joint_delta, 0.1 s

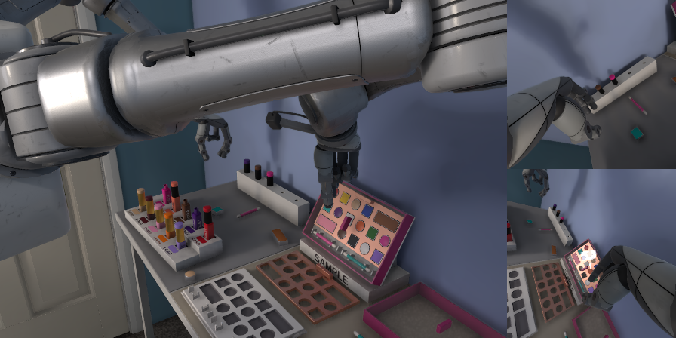R joints 86 86 -93 122 -110 40 -137, 525 -260 250, -1 0 -100, 92 39 -1, 14, tips 15 30 134, 16 72 136, 7 47 80, -11 43 71. L joints 105 54 -132 93 -119 20 -103, 669 238 157, -1 0 -100, -98 19 1, 33, tips 15 -26 134, 26 -76 136, 6 -75 135, -11 -44 71. Torso joints 792. Camera -79 -683 614, 64 66 -39, 71 -71 -3

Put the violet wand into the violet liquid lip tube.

R500501500500502499498499t500500500i500499500m500500500r500500500 L454449569393560646587501t500500500i500500500m500500499r500500500
